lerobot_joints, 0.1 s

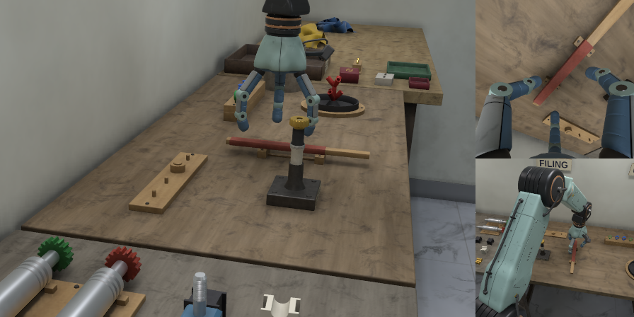R joints 44 36 91 10 46 -124, 376 -381 863, 1 0 -100, 28 96 0, 88, tips 0 -33 146, 53 31 147, -53 31 147. Torso joints 240. Camera 643 634 1168, -18 -92 -34, -98 18 4
{"j1.pos": 44.0, "j2.pos": 36.3, "j3.pos": 91.3, "j4.pos": 9.8, "j5.pos": 45.7, "j6.pos": -124.0, "grip.pos": 62, "thumb_x.pos": 0.0, "thumb_y.pos": -32.5, "thumb_z.pos": 146.4, "index_x.pos": 53.3, "index_y.pos": 31.2, "index_z.pos": 146.7, "middle_x.pos": -52.9, "middle_y.pos": 30.9, "middle_z.pos": 146.5, "t1.pos": 239.6}

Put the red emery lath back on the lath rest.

{"j1.pos": 46.2, "j2.pos": 30.4, "j3.pos": 98.5, "j4.pos": 10.4, "j5.pos": 44.8, "j6.pos": -126.8, "grip.pos": 62, "thumb_x.pos": 0.0, "thumb_y.pos": -32.4, "thumb_z.pos": 146.4, "index_x.pos": 53.3, "index_y.pos": 31.3, "index_z.pos": 146.6, "middle_x.pos": -52.9, "middle_y.pos": 31.1, "middle_z.pos": 146.4, "t1.pos": 239.6}
